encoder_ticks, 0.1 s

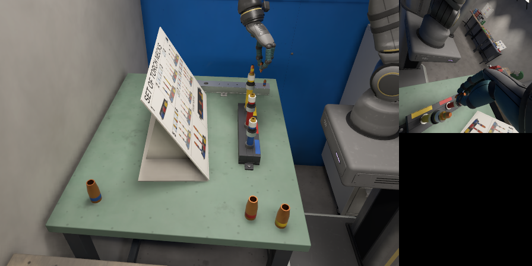R joints 28 21 11 86 20 102 -140, 399 -61 219, 0 0 -100, -53 85 -1, 3, tips 13 30 104, 20 45 105, 6 47 105. Torso joints 569. Base. Camera 506 747 627, 7 -76 -64, -100 -9 0
2369,2284,2173,3027,2272,3207,456,3,13,30,104,20,45,105,6,47,105,569,0,0,2048

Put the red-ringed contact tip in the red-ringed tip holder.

2300,2335,2226,2988,2195,3232,373,0,13,35,103,20,43,104,6,45,105,569,0,0,2048
